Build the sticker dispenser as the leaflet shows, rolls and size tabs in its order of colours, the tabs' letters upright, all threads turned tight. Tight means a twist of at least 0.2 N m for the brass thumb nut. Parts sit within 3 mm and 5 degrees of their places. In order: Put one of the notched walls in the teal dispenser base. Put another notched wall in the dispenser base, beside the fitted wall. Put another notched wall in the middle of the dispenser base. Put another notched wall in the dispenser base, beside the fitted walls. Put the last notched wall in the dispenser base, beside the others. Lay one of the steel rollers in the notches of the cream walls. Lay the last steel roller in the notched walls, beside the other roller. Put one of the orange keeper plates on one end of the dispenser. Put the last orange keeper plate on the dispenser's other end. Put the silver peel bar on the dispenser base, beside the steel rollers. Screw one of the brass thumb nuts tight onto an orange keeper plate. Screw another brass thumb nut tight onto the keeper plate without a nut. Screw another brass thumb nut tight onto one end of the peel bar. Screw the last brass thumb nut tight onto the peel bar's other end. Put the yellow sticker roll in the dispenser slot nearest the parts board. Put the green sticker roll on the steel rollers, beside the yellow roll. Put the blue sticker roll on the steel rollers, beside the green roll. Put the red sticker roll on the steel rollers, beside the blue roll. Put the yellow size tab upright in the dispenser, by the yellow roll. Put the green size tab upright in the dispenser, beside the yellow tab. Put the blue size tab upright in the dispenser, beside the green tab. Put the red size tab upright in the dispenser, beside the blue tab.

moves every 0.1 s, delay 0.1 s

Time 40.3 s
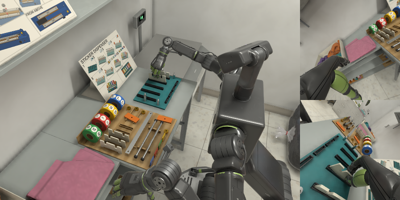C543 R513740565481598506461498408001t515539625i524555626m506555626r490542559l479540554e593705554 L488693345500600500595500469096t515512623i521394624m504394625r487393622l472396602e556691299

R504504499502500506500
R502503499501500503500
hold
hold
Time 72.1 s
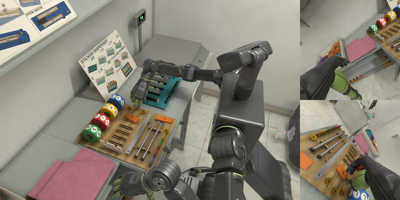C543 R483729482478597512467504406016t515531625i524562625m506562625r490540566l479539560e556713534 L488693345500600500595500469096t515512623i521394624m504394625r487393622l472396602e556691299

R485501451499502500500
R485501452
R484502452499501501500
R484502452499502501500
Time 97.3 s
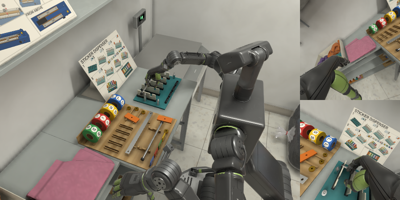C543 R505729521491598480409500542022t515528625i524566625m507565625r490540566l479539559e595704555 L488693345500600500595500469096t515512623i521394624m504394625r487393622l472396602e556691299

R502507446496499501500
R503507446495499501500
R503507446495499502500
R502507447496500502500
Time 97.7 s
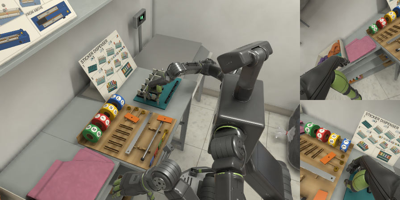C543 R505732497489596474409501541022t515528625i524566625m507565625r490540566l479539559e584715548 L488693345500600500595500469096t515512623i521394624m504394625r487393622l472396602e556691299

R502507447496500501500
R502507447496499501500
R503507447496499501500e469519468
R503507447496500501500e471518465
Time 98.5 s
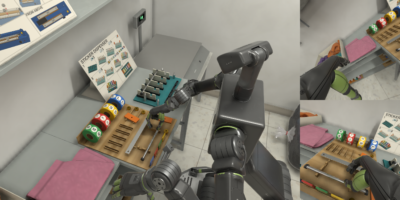C543 R506739449484591463409501541022t515528625i524566625m507565625r490540566l479539559e561732520 L488693344500600500595500469096t515512623i521394624m504394625r487393622l472396602e556691299

R501510495
hold
R500500501
hold
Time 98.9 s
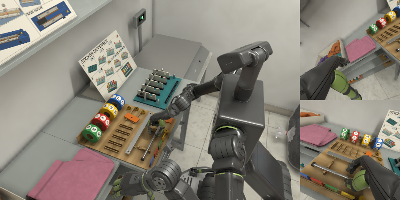C543 R507742447484591462409501541022t515528625i524566625m507565625r490540566l479539559e562733519 L488693345500600500595500469096t515512623i521394624m504394625r487393622l472396602e556691299

hold
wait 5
R500499502
hold
hold
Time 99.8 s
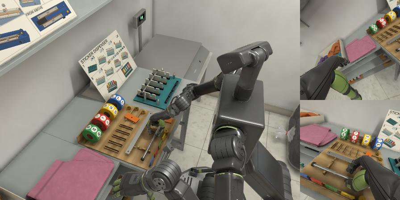C543 R507742447484591462409501541022t515528625i524566625m507565625r490540566l479539559e562733519 L488693345500600500595500469096t515512623i521394624m504394625r487393622l472396602e556691299

hold
R501506500
R501512500
R501513500500499500500
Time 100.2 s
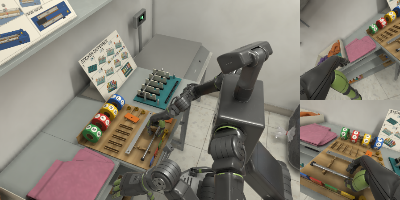C543 R507744447484591462409501540022t515528625i524566625m507565625r490540566l479539559e564734519 L488693345500600500595500469096t515512623i521394624m504394625r487393622l472396602e556691299

R500511501
R500506501
hold
hold
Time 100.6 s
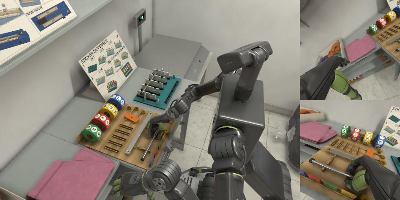C543 R507748447485591462408501540022t515528625i524566625m507565625r490540566l479539559e566735520 L488693345500600500595500469096t515512623i521394624m504394625r487393622l472396602e556691299

Rt500506500i500496500m500495500
hold
Ri500495500m500494500
Rt500505500i500495500m500494500
Rt500505500i500495500m500494500
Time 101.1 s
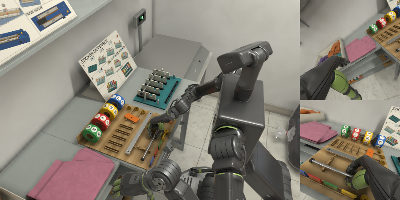C543 R507748447485591462408501540010t515534625i524560625m507559626r490540566l479539559e566735520 L488693345500600500595500469096t515512623i521394624m504394625r487393622l472396602e556691299

Rt500503500i500495500m500494500
Ri500499499m499498499
Rt501507498i499497499m499497498r500500499
Rt501512496i499496498m499496497r500500497l500501498
Rt502515495i499494498m500494497l501500497
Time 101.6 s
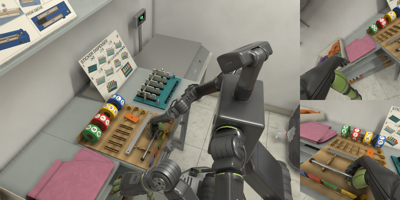C543 R507748447485591462408501540007t515535625i524558625m506556626r490540566l479539559e566735520 L488693345500600500595500469096t515512623i521394624m504394625r487393622l472396602e556691299

R500499501499500501500i499493498r500500497l501500497
R501497502496500502500m500493497r500500497l501501498
R501494502492500503500r500500497l501500498
R501492503490500505500i498492497r500500497l500500498
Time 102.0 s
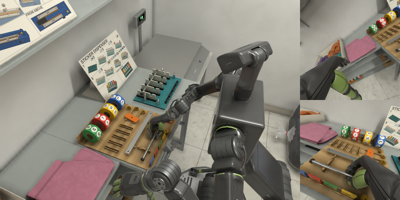C543 R507747447483589459408501540005t515537624i524558626m507555625r490540562l479540556e569736522 L488693345500600500595500469096t515512623i521394624m504394625r487393622l472396602e556691299

R501489504490500505500e515499512
R502480509492500503500m499496498r500501497l500500498e507493513
R502473516e500489515
R503478529e508484524
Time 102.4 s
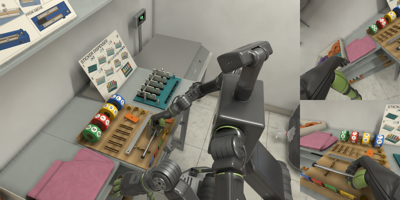C543 R507739451478582448408501540004t515537624i524558625m506554625r490541558l479539553e572733528 L488693345500600500595500469096t515512623i521394624m504394625r487393622l472396602e556691299

R504488540r500501498l500501499e523480533
R505494546501500500500e531477536
R505495547e533474534
R504494546501500500500r499501499l500501499e534471531
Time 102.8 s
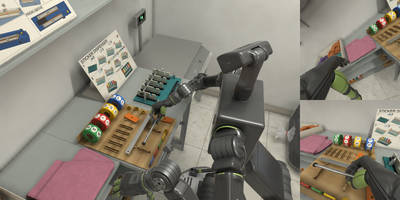C543 R509736470479583449408501540004t515537624i523558625m506553625r490541557l479540552e585723543 L488693345500600500595500469096t515512623i521394624m504394625r487393622l472396602e556691299

R504494545e536467528
R504494545501500499500
R504494545
R504494546501500500500
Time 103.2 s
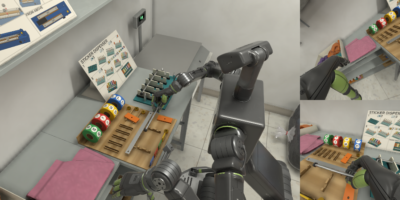C543 R511734487480584450408502540004t515537624i523558625m506553625r490542556l478541551e600708553 L488693345500600500595500469096t515512623i521394624m504394625r487393622l472396602e556691299

R504494546501501500500
R503494545501501499500
R503494546501500499500
R503494546501500500500
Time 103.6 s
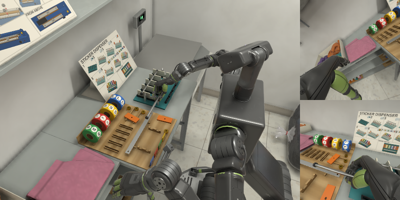C543 R513732507481585451408502540004t515537624i523558625m506553625r490542556l478541551e613693558 L488693345500600500595500469096t515512623i521394624m504394625r487393622l472396602e556691299

R503494546501500500500
R504495545501500499500
R504494546502501499500
R503494546
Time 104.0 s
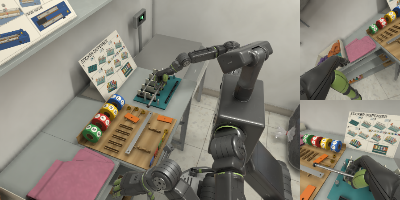C543 R515730527482586452408503540004t515537624i523558625m506553625r490542556l478541551e621681558 L488693345500600500595500469096t515512623i521394624m504394625r487393622l472396602e556691299

R503494546501500500500
R503495545501500500500
R503497543t501513496i499491497m500498499r500501500l500501500
R502506529501500499500
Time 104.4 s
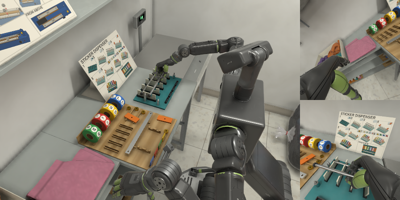C543 R516728548482587454408502540004t515537624i523558625m506553625r490542556l478541551e623677558 L488693345500600500595500469096t515512623i521394624m504394625r487393622l472396602e556691299

R501513514
R501510504
R500502501
hold
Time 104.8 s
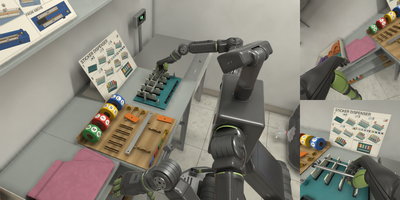C543 R517732554483587454408503540004t514537624i524558625m506554625r490543556l478542551e622678558 L488693345500600500595500469096t515512623i521394624m504394625r487393622l472396602e556691299

hold
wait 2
R499499499
R499499498
hold
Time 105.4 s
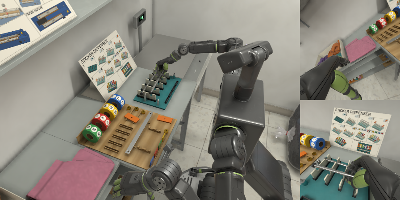C543 R517732553483587454408503540004t514537624i524558625m506554625r490543556l478542551e622679558 L488693345500600500595500469096t515512623i521394624m504394625r487393622l472396602e556691299

hold
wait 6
R501502500500501501500t503512496
R502506501499502501500t503511496i498492497m500498499
R502508500499502500500
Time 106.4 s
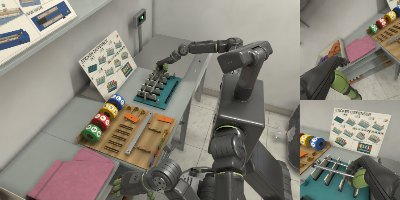C543 R517733553481587454409502541004t514537624i524558625m506554625r490543556l478542551e623678558 L488693345500600500595500469096t515512623i521394624m504394625r487393622l472396602e556691299

R500508500t502510497m500499500
R499509500
R499510500t502509497
R500508499503500499500i498493497
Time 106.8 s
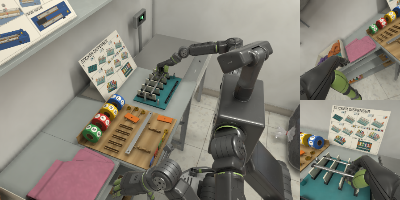C543 R517738553481587454409503542004t514537624i524558625m506554625r490543556l478542551e622679558 L488693345500600500595500469096t515512623i521394624m504394625r487393622l472396602e556691299

R500504499507500497500
R500501498510499495500i499493498
R500499498512499494500
R499499499513500495500
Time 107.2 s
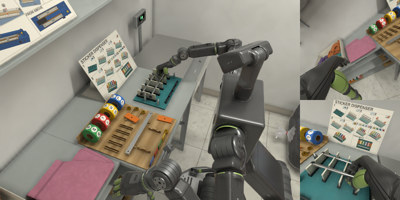C543 R518740553488594467409503542005t515537624i524559626m506555626r490543556l478542551e621681558 L488693345500600500595500469096t515512623i521394624m504394625r487393622l472396602e556691299

R499501499513500495500
R500504498510500495500
R499505499508500497500
R499506499506499497500
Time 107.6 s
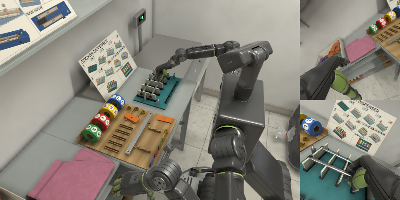C543 R517741554493598481409502542004t515537624i524558625m506555626r490543556l478542551e618685558 L488693345500600500595500469096t515512623i521394624m504394625r487393622l472396602e556691299

R500507499505499497500t501506498i499495498
R500504499503500499500t500502500i500499500m500499500
Rt500498500i500502500m500501500
Rt500496500i500504500m500504500
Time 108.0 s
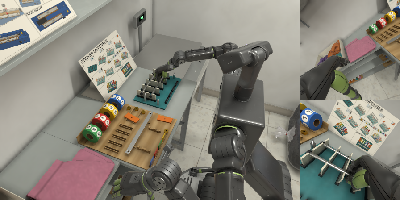C543 R517743554496599487409502542005t515537624i524558626m506555626r490543556l478542551e617687558 L488693345500600500595500469096t515512623i521394624m504394625r487393622l472396602e556691299

Rt500495500i500506500m500506500
Rt500492500i500508500m500511499r500499502l501498503
Rt500494500i500505500m500508499r500498506l500499503
Ri500502500r500499504l500499504
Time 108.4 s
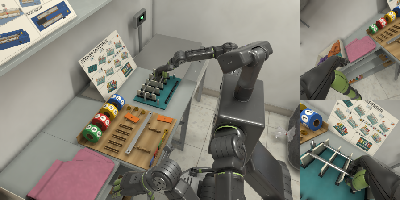C543 R517743553496599487409502542019t515531624i524565625m506564625r490542557l478541553e617687558 L488693345500600500595500469096t515512623i521394624m504394625r487393622l472396602e556691299

Rm500501500l500499502
Rm500499500r500500502l501498504
hold
Rr500500502l501499503
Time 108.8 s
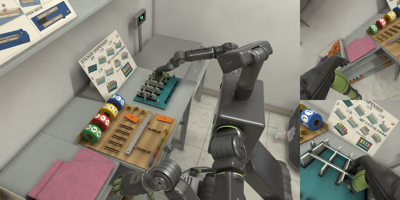C543 R517743553496599487409502542022t515528624i524566625m506566625r490541562l478539557e617687558 L488693345500600500595500469096t515512623i521394624m504394625r487393622l472396602e556691299

Rr500500502
R500498500t500498500i500501500m500502500r500500502l500500502
R500487500r500500502
R499474499
R497462493r500499501
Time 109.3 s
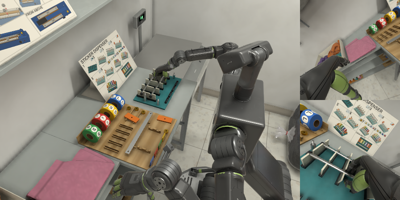C543 R517738553496599487409502542025t515526624i524566625m506567625r490541565l478539560e617686558 L488693345500600500595500469096t515512623i521394624m504394625r487393622l472396602e556691299

R494457487501501499500t500497500i500504500m500503500r500499501
R489467480
R485482475501501499500t500494500i500506500m500506500
R484494473501502499500m500504500
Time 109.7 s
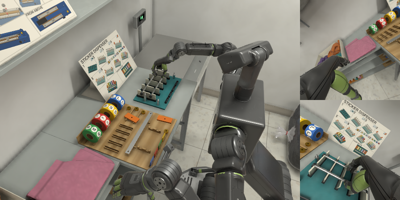C543 R513724545496599489410502543032t515523624i524571625m506570625r490540566l478539560e609691558 L488693345500600500595500469096t515512623i521394624m504394625r487393622l472396602e556691299

R484500473502502499500t500494500i500505500m500506500e469518497
R484504472502502499500i500504500e469516496
R484506473501502499500t500495500i500505500m500505500
R485508473501502499500t500496500i500504500m500504500
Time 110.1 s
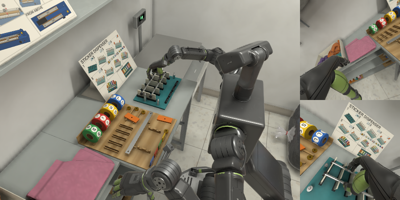C543 R506725535497600491411502546043t515518624i524576625m506576625r490540566l478539560e595699557 L488693345500600500595500469096t515512623i521394624m504394625r487393622l472396602e556691299

R485508473501502499500t500495500i500505500m500505500
R484507473501502499500t500495500i500505500m500504500
R484507473501502499500t501495500i500505500m500505500
R485507473501502499500t501495500i500505500m500505500
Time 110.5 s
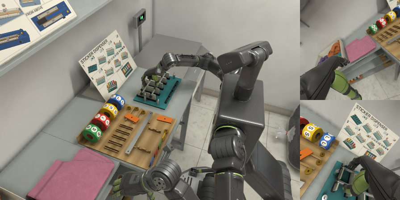C543 R499728523498600493413502549054t514512624i524582625m506582625r490540566l478539560e581705552 L488693345500600500595500469096t515512623i521394624m504394625r487393622l472396602e556691299

R485507473502502499500t500495500i500504500m500505500
R485507473t500495500i500505500m500505500
R485507474501502500500t500495500i500504500m500504500
R485507473501502500500t500495500i500505500m500505500
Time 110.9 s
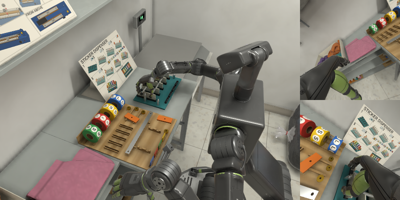C543 R491732509499600496415502552068t515506624i524588625m506589625r490540566l478539560e568710544 L488693345500600500595500469096t515512623i521394624m504394625r487393622l472396602e556691299

R485507473501502499500t500495500i500504500m500504500
R485507474501502499500t500495500i500505500m500505500
R485507474502502499500t500495500i500504500m500504500
R485507473502502499500t500494500i500506500m500506500
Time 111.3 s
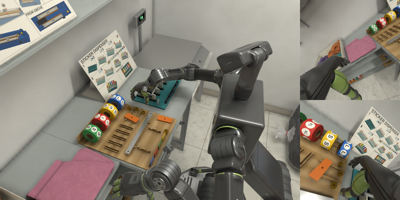C543 R484735497501600498416502555080t515499624i524594626m506594625r490540566l478539560e557712534 L488693345500600500595500469096t515512623i521394624m504394625r487393622l472396602e556691299

R485507473501502500500
R485507474501502500500t500494500i500507500m500507500e480500478
R486507475501502499500e481499478
R490511481e487502482
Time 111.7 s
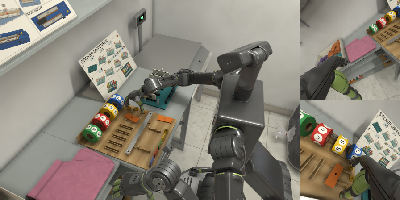C543 R478738486502600500418501557093t515493624i524602625m507601625r490540566l478539560e547713524 L488693345500600500595500469096t515512623i521394624m504394625r487393622l472396602e556691299

R494515488500501500500
R498510495
hold
R501499501
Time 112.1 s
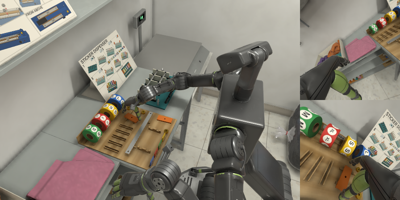C543 R475743482502600501419501558096t515491624i524603625m507602625r490540566l478539560e546714521 L488693345500600500595500469096t515512623i521394624m504394625r487393622l472396602e556691299

hold
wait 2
R501499501
R502499502
hold
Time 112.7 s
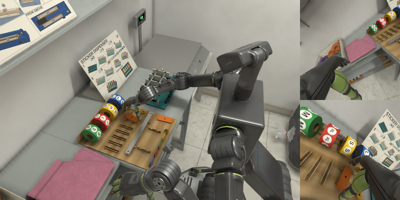C543 R475743482502600500419501558096t515491624i524603625m507602625r490540566l478539560e546714521 L488693345500600500595500469096t515512623i521394624m504394625r487393622l472396602e556691299

hold
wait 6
R501505501501500500500
R501511501
R501512501
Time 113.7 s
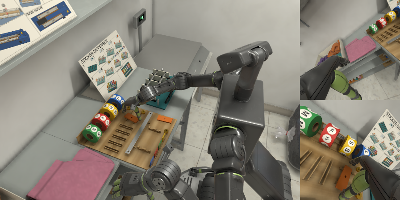C543 R476745482502600501418501558096t515491624i524603625m507602625r490540566l478539560e547715521 L488693345500600500595500469096t515512623i521394624m504394625r487393622l472396602e556691299

R501510501500500501500
R501506501
hold
hold
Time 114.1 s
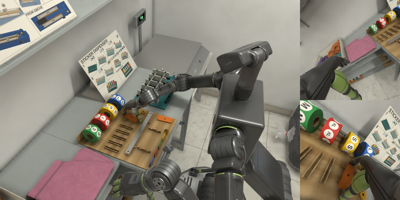C543 R476749482501600501418500558096t515491624i524603625m507602625r490540566l478539560e548717521 L488693345500600500595500469096t515512623i521394624m504394625r487393622l472396602e556691299

Rt500507500i500496500m500494500
Rt500513500i500490500m500488500
Rt500512500m500488500
Rt500504500i500498499m500488500
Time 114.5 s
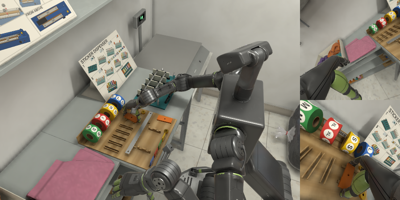C543 R476749482501600502418500558080t515499624i524595626m507594625r490540566l478539560e548717521 L488693345500600500595500469096t515512623i521394624m504394625r487393622l472396602e556691299

Rt500504501i500507500m500499500r500500499l501500499
Rt500506501i500505501m500499500r500500497l501500497
R501497501t500509501
R501487501i499497500m500496500r500500497l501500497
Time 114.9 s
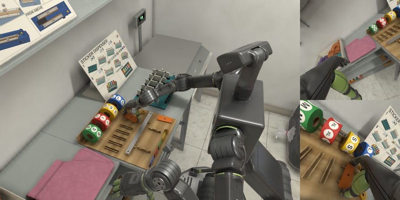C543 R476748482501600502418500558083t515500625i524600626m507596625r490540564l479539558e548717521 L488693345500600500595500469096t515512623i521394624m504394625r487393622l472396602e556691299

R502475503t499505500m500494500r500500497l500500498
R506464510
R510460520500499500500t499505500r500501498l500501498
R515469532500498500500e512484526
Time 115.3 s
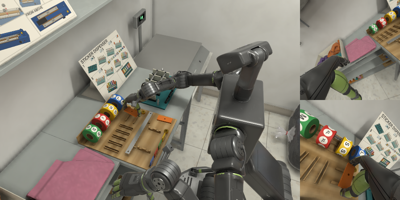C543 R478734487501600501418500557081t515500624i523598626m507596625r490540561l479539555e547712525 L488693345500600500595500469096t515512623i521394624m504394625r487393622l472396602e556691299

R520482543500497499500
R522491548500497500500
R523497548500497500500
R522498548500497500500
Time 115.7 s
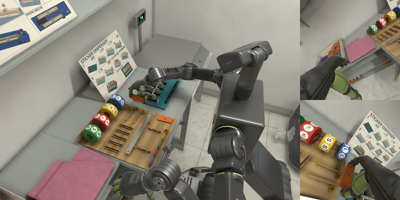C543 R487730507501600501416500554081t515500624i523598626m507596625r490541560l479540554e561709540 L488693345500600500595500469096t515512623i521394624m504394625r487393622l472396602e556691299

R522498548500497500500
R522498548500498499500e543488527
R522497549500498499500
R522497549500497500500
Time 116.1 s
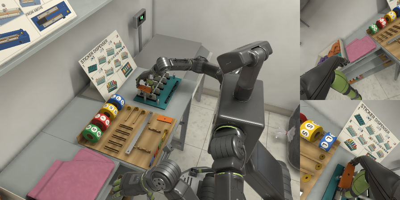C543 R498729530502600501413502550081t515500624i523598626m507596625r490541560l479540554e580704552 L488693345500600500595500469096t515512623i521394624m504394625r487393622l472396602e556691299

R522498549500497500500
R522498549500498500500
R522497549500498500500
R521497549500497500500
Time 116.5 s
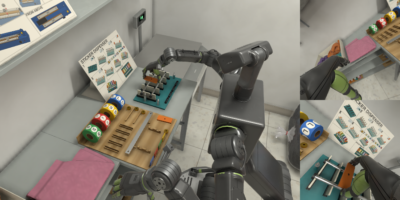C543 R507728549503600501412502547081t515500624i523598626m507596625r490541560l479540554e599697557 L488693345500600500595500469096t515512623i521394624m504394625r487393622l472396602e556691299

R521498549500497501500
R521498548500498501500
R521498548500498500500
R521499547500497500500
